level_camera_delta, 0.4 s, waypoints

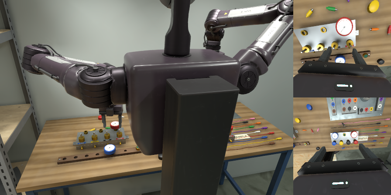R 319 329 971, 0 100 0, 98 0 21, 110. L -170 561 868, 0 100 0, 100 0 -2, 68. Base. Camera 673, 0 42 91, 100 -1 0

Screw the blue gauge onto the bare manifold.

R500500500 L499504467500407500500 B500500500
